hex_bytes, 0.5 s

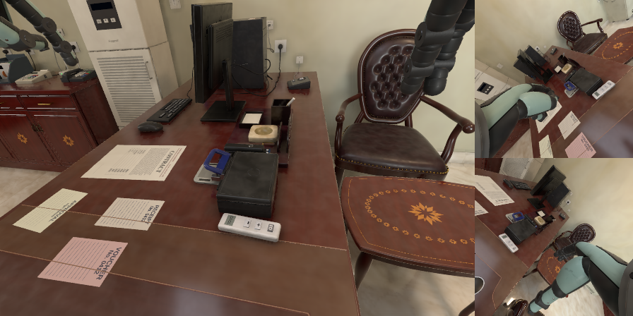R 107 52 110, 0 100 0, 22 0 97, 81, tips 13 -10 103, 18 89 104, 3 90 105. L -205 35 215, 0 100 0, -22 0 -97, 0, tips 28 -67 80, 25 -94 101, 4 -34 55. Camera 437, -5 55 83, 100 8 0

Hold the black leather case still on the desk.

86795899B7AF9408FF0008008008008008008008008008007D26D79A079699C6F7FFF8008008008008008008017F17F4
